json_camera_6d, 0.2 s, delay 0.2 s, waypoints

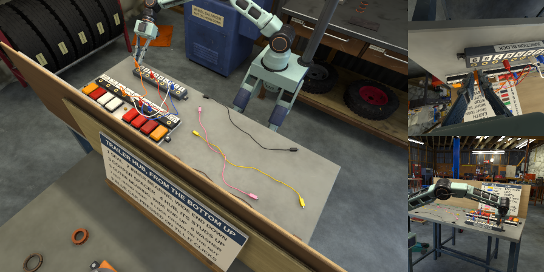R -332 -384 1201, -29 95 9, 94 30 -19, 12. Base. Camera 836, 3 -59 -81
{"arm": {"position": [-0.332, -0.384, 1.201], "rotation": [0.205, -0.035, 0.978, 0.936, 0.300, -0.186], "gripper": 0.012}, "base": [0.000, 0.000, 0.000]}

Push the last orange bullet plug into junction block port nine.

{"arm": {"position": [-0.332, -0.382, 1.204], "rotation": [0.206, -0.034, 0.978, 0.936, 0.299, -0.187], "gripper": 0.000}, "base": [0.000, 0.000, 0.000]}
